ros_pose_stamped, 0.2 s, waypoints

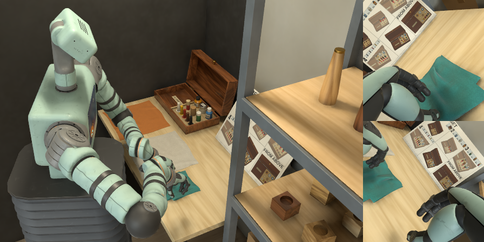R 366 -107 141, 0 0 -100, 82 57 0, 26, tips 13 20 104, 18 59 105, 3 59 105. L 327 63 60, 0 -1 -100, -93 -36 1, 24, tips 13 -21 104, 18 -57 105, 4 -57 105. Base. Camera 313 -1149 1218, 5 81 -59, 100 -6 0
right_pose: {position: {x: 0.3659, y: -0.1072, z: 0.1414}, orientation: {x: -0.464, y: -0.886, z: 0.001, w: 0.001}}
right_gripper: {position: 0.0262}
right_thumb: {thumb_x: 0.0129, thumb_y: 0.0201, thumb_z: 0.1044}
right_index: {index_x: 0.0180, index_y: 0.0587, index_z: 0.1051}
right_middle: {middle_x: 0.0032, middle_y: 0.0591, middle_z: 0.1049}
left_pose: {position: {x: 0.3271, y: 0.0635, z: 0.0600}, orientation: {x: 0.826, y: -0.564, z: 0.000, w: 0.004}}
left_gripper: {position: 0.0235}
left_thumb: {thumb_x: 0.0128, thumb_y: -0.0211, thumb_z: 0.1043}
left_index: {index_x: 0.0179, index_y: -0.0573, index_z: 0.1051}
left_middle: {middle_x: 0.0036, middle_y: -0.0571, middle_z: 0.1053}
base: {forward: 0.0000, left: 0.0000, turn_left: 0.000}

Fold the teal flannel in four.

right_pose: {position: {x: 0.3661, y: -0.1074, z: 0.1414}, orientation: {x: -0.464, y: -0.886, z: 0.001, w: 0.001}}
right_gripper: {position: 0.0260}
right_thumb: {thumb_x: 0.0128, thumb_y: 0.0203, thumb_z: 0.1043}
right_index: {index_x: 0.0181, index_y: 0.0587, index_z: 0.1051}
right_middle: {middle_x: 0.0032, middle_y: 0.0589, middle_z: 0.1048}
left_pose: {position: {x: 0.3341, y: 0.0520, z: 0.0586}, orientation: {x: 0.831, y: -0.557, z: 0.002, w: 0.000}}
left_gripper: {position: 0.0233}
left_thumb: {thumb_x: 0.0128, thumb_y: -0.0212, thumb_z: 0.1043}
left_index: {index_x: 0.0179, index_y: -0.0571, index_z: 0.1051}
left_middle: {middle_x: 0.0036, middle_y: -0.0570, middle_z: 0.1053}
